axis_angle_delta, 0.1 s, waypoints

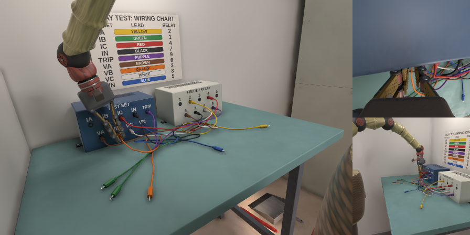R 756 136 53, -4 -28 -96, -9 -95 29, 11. Base. Camera 138 338 309, 76 -56 -32, -61 -79 -7

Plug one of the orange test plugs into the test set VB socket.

position: 0.5 0.0 0.0; rotation: 0.21 0.23 -0.95 0.1; gripper: 0.0
base: 0.0 0.0 0.0
